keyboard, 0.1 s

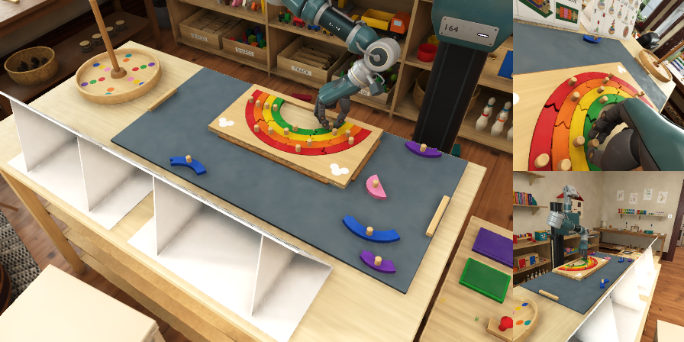R 155 733 849, -1 100 -2, -99 0 10, 11, tips 15 32 125, 24 57 126, 7 58 126, -9 40 63, -21 39 57. Base. Camera 780, -4 73 68, 100 6 0

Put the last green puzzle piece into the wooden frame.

> a1 r9 z11 index 0 3 0 middle 0 3 0 ring 0 0 2 little 0 0 1
